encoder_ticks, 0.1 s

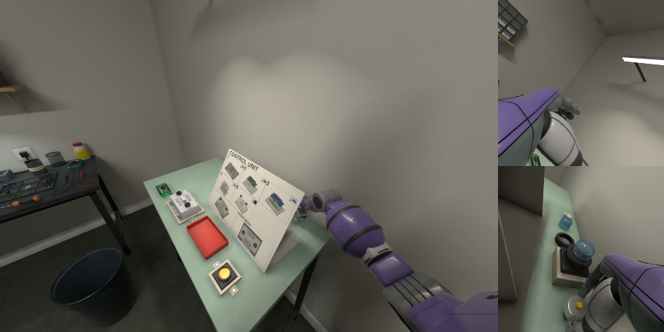R joints 38 37 -5 78 33 -57 5, 556 -411 30, 5 0 -100, 99 -13 5, 16, tips 15 25 124, 15 68 125, 6 44 66, -10 41 58. L joints 29 35 32 111 97 -58 30, 479 311 409, 36 -92 -12, -89 -31 -34, 96, tips 15 12 123, 21 -106 124, 4 -106 125, -13 -107 122. Torso joints 488. Base. Head -20 30. Camera 141 -31 585, 81 -30 -50, -34 -94 0
2479,2467,1987,2930,2427,1404,2109,16,15,25,124,15,68,125,6,44,66,-10,41,58,2374,2444,2410,3308,3149,1383,2386,96,15,12,123,21,-106,124,4,-106,125,-13,-107,122,488,0,0,2048,1819,2389

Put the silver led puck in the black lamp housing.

2433,2545,1993,2951,2685,1446,1846,1,17,44,118,18,48,119,6,44,63,-10,42,56,2374,2444,2410,3308,3149,1383,2386,96,15,12,123,21,-106,124,4,-106,125,-13,-107,122,488,0,0,2048,1819,2389
